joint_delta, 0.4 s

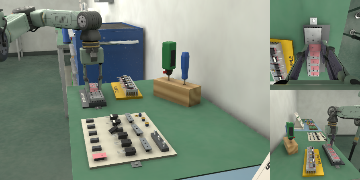R joints -83 99 83 133 79 88 37, 560 89 827, 0 0 -100, -100 -3 0, 33. Torso joints 596. Base. Camera 499 -941 1130, 20 93 -30, 98 -22 -1

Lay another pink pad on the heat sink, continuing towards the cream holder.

R500491520506520490499498
